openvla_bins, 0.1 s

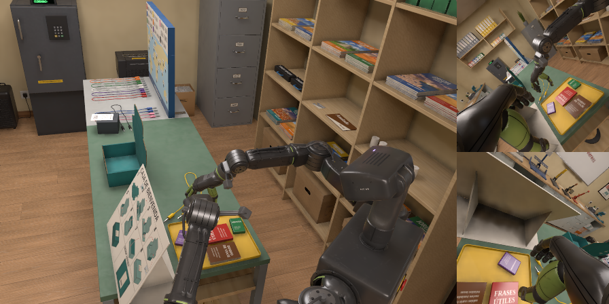R -94 190 1353, -10 85 52, -99 -14 4, 62, tips 15 8 125, 21 85 125, 4 85 125, -12 86 121, -26 84 111. L -69 199 1059, -9 69 72, 10 72 -68, 75, tips 15 -2 124, 21 -92 126, 4 -92 125, -13 -92 122, -27 -92 108. Base. Camera 1899, 7 -85 -52

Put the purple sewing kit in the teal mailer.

117 139 135 128 130 127 166 128 128 128 128 128 128 128 128 128 128 128 128 128 127 128 128 128 128 128 128 128 200 128 128 128 128 128 128 128 128 128 128 128 128 128 128 128 128 128 128
